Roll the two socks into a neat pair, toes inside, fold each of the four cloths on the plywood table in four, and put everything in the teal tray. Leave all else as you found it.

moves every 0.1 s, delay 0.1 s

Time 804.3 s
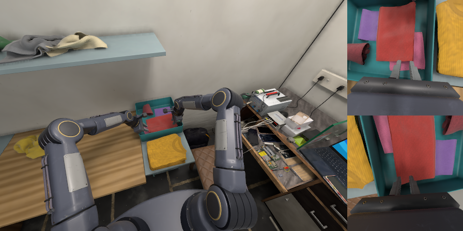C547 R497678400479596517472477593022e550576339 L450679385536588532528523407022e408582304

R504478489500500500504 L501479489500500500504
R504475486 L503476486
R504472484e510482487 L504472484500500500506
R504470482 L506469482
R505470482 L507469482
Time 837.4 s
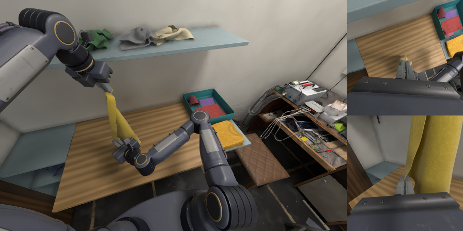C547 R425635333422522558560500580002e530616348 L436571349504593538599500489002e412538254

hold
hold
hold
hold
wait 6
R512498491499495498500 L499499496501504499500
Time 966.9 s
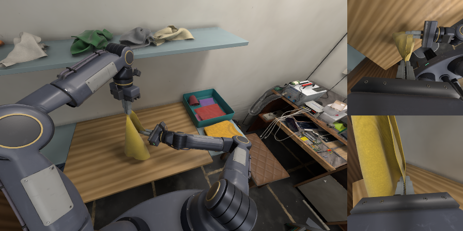C547 R452644354408517535536500593003e583644331 L448598345490598481589500455002e424547283

hold
R499500499
R499500499
hold
R500499500500500500495
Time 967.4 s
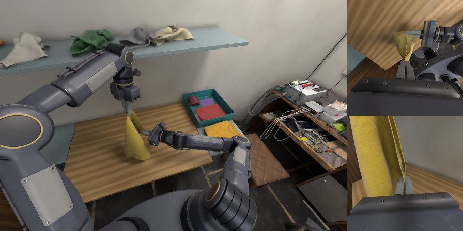C547 R451644354408517535536500593003e583644331 L448598345490598481589500455002e424547283

hold
hold
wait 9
R507498502501499495500 L499501501503503498500
R515498506502498490500 L498502503506506496500
R518497508502497488500 L498502504508508496500
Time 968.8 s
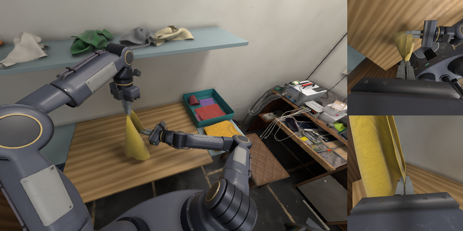C547 R454644356409521535535497594003e586634333 L448599345492598484588500452002e423546281

R517496508502496488500 L498502504508508496500
R517495507503496488500 L498503504508508496500
R517495508503497488500 L498503504508508495500
R517495508502497488500 L498502504508508495500
R516494507502497488500 L498502504508508496500
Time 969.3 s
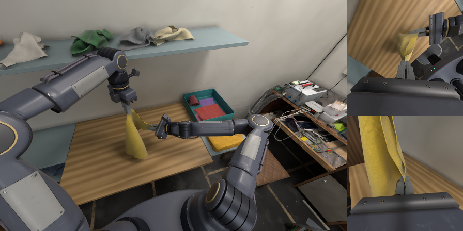C547 R462642360413538531528487595003e589603333 L447600348497600498581501441002e419545277

R517493507503497488500 L498502504508508496500
R516492507503497488500 L499502504507508496500
R516491508502497488500 L499502505508509495500
R516490508502497488500 L498503505508508495500
R516488508503497488500 L498503504508508495500
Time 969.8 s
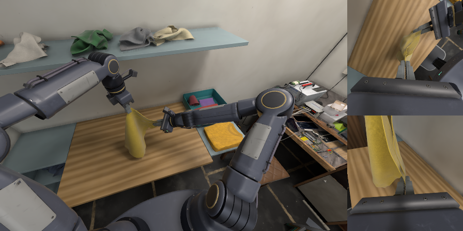C547 R471639364421554528519478596003e576563322 L446602351506599511571504430002e414543271

R515488507503497488500 L499502504508508496500
R515488507502497488500 L499502505508508496500
R515488507502497488500 L499502505508508496500
R514489507502497488500 L499502505507508496500
R513488506503497487500 L499502505507508496500
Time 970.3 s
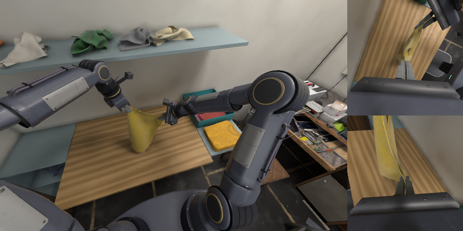C547 R479632369433570526507470595003e556541306 L446604355517595525560510420002e409543266

R512486506503497487500 L500502504508508495500
R510486505502497488500 L499502504508508495500
R510485505502497488500 L499502505508508496500
R510484505502497488500 L499502505508508496500
R509483505503497489500 L500501504508508496500
